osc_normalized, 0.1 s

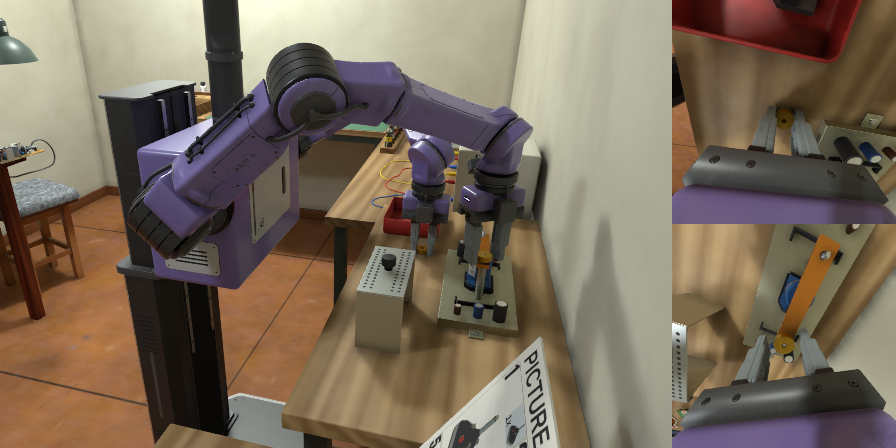R 536 -30 926, 0 1 -100, 84 55 0, 42. L 415 149 834, 0 0 -100, 100 1 0, 24. Base. Camera 492 -858 1329, -24 88 -41, 96 27 1

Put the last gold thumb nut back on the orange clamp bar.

[-0.021, -0.012, 0.048, 0.000, 0.001, 0.091, 0.10, 0.001, 0.000, 0.018, -0.001, 0.001, 0.013, 1.00, 0.000, 0.000, 0.000]
